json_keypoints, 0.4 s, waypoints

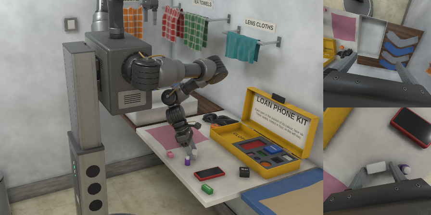R 345 -162 805, 32 -27 -91, -64 -77 0, 65. L 397 456 1318, 0 0 -100, 0 100 0, 110. Base. Camera -403 -1389 1648, 39 83 -39, 90 -43 1
{"right": {"points": [306.1, -129.5, 913.9, 372.1, -128.9, 805.0, 317.4, -194.3, 804.9]}, "left": {"points": [397.3, 456.0, 1437.6, 397.3, 520.9, 1317.6, 397.3, 390.9, 1317.7]}, "base": [0.0, 0.0, 0.000]}

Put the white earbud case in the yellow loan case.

{"right": {"points": [306.3, -130.1, 913.8, 370.0, -132.2, 804.9, 319.8, -192.2, 804.7]}, "left": {"points": [397.6, 455.2, 1437.8, 397.6, 520.2, 1317.8, 397.7, 390.2, 1317.9]}}
